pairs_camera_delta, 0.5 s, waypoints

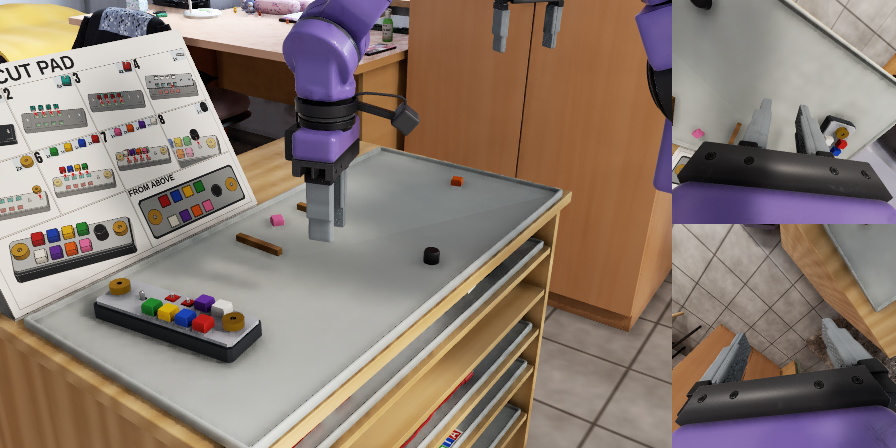R 342 -329 1286, 0 90 43, -94 14 -30, 94. L -10 -1 840, 0 91 42, -32 40 -86, 33. Base. Camera 469, -1 -90 -43

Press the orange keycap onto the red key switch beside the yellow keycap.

R: position x=+0 y=+0 z=+0 rotation rx=+0.0 ry=-0.1 rz=+0.0 | L: position x=+114 y=-82 z=+171 rotation rx=+0.5 ry=+1.4 rz=+0.4 | base forward=+0 left=+0 turn_left=+0.0
